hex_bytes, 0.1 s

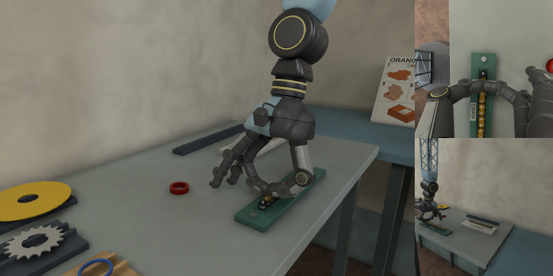R 109 261 497, -17 97 -17, -77 -2 64, 0, tips 0 -11 157, 30 96 175, 0 7 159, -30 97 175. Camera 1159, 0 30 95, 100 0 0

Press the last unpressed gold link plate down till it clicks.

800800800800800800FFF800800800800800800800800800800800800
